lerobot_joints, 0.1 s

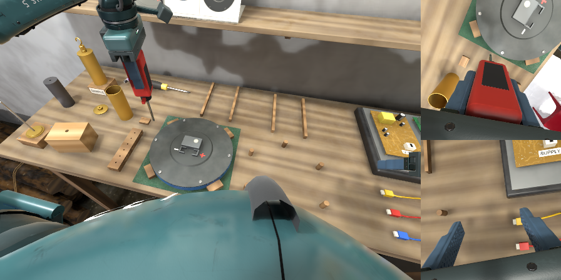R joints 78 91 -90 128 -116 56 40, 412 -364 133, 49 4 -87, 9 -100 0, 76. L joints 90 57 -76 103 -87 104 -28, 449 281 241, 0 0 -100, -97 -26 0, 42. Torso joints 396. Base. Head 14 53. Camera 102 18 516, 58 14 -80, 24 -97 0
{"right_j1.pos": 77.8, "right_j2.pos": 90.9, "right_j3.pos": -90.3, "right_j4.pos": 128.2, "right_j5.pos": -116.3, "right_j6.pos": 56.0, "right_j7.pos": 39.9, "right_grip.pos": 70, "left_j1.pos": 90.0, "left_j2.pos": 57.1, "left_j3.pos": -75.8, "left_j4.pos": 103.4, "left_j5.pos": -86.7, "left_j6.pos": 103.8, "left_j7.pos": -28.1, "left_grip.pos": 38, "t1.pos": 396.5, "forward.pos": 0.0, "left.pos": 0.0, "turn_left.pos": 0.0, "pan.pos": 14.0, "tilt.pos": 53.0}

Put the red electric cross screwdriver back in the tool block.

{"right_j1.pos": 77.8, "right_j2.pos": 90.9, "right_j3.pos": -90.3, "right_j4.pos": 128.2, "right_j5.pos": -116.4, "right_j6.pos": 56.0, "right_j7.pos": 40.0, "right_grip.pos": 70, "left_j1.pos": 89.6, "left_j2.pos": 64.5, "left_j3.pos": -74.6, "left_j4.pos": 105.0, "left_j5.pos": -86.2, "left_j6.pos": 104.8, "left_j7.pos": -33.9, "left_grip.pos": 29, "t1.pos": 396.6, "forward.pos": -0.1, "left.pos": 0.0, "turn_left.pos": 0.0, "pan.pos": 14.0, "tilt.pos": 53.0}
